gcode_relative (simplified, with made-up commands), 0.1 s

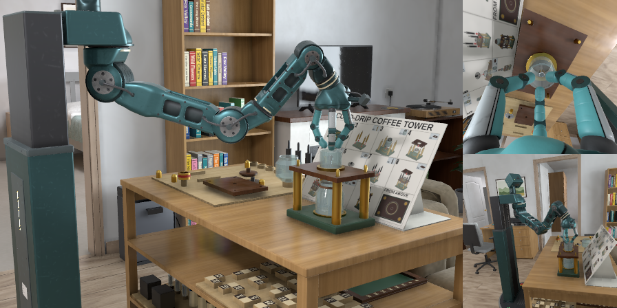R 542 -360 1033, 1 0 -100, -97 23 -1, 23, tips 0 -18 151, 18 10 151, -17 10 151. Base. Camera -503 -1444 1273, 55 82 -18, 83 -56 -1

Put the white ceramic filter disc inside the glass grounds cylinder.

G91 G1 X9.8 Y16.9 Z1.6 A0.1 B0.0 C1.8 S24.6
M100 (thumb) 0.0 -5.8 2.6
M100 (index) 6.0 3.3 3.2
M100 (middle) -5.5 3.3 3.3
